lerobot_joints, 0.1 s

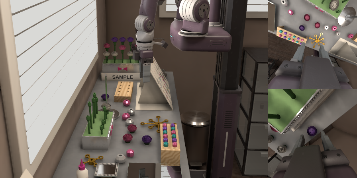R joints 57 77 22 52 18 37 -132, 343 -541 70, 10 19 -98, 86 -50 0, 59. L joints 39 6 50 109 0 15 -25, 270 357 269, -1 -1 -100, 25 -97 0, 51. Torso joints 884. Base. Camera 236 1750 741, 5 -93 -35, -100 -6 0
{"right_j1.pos": 56.6, "right_j2.pos": 76.7, "right_j3.pos": 21.7, "right_j4.pos": 51.9, "right_j5.pos": 18.4, "right_j6.pos": 36.8, "right_j7.pos": -131.9, "right_grip.pos": 63, "left_j1.pos": 39.2, "left_j2.pos": 5.8, "left_j3.pos": 50.3, "left_j4.pos": 108.9, "left_j5.pos": 0.4, "left_j6.pos": 15.4, "left_j7.pos": -24.8, "left_grip.pos": 54, "t1.pos": 884.4, "forward.pos": 0.0, "left.pos": 0.0, "turn_left.pos": 0.0}

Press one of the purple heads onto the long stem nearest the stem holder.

{"right_j1.pos": 55.8, "right_j2.pos": 81.2, "right_j3.pos": 21.0, "right_j4.pos": 48.9, "right_j5.pos": 18.9, "right_j6.pos": 35.9, "right_j7.pos": -131.6, "right_grip.pos": 63, "left_j1.pos": 39.1, "left_j2.pos": 5.8, "left_j3.pos": 50.3, "left_j4.pos": 108.9, "left_j5.pos": 0.4, "left_j6.pos": 15.4, "left_j7.pos": -24.8, "left_grip.pos": 54, "t1.pos": 884.4, "forward.pos": 0.0, "left.pos": 0.0, "turn_left.pos": 0.0}
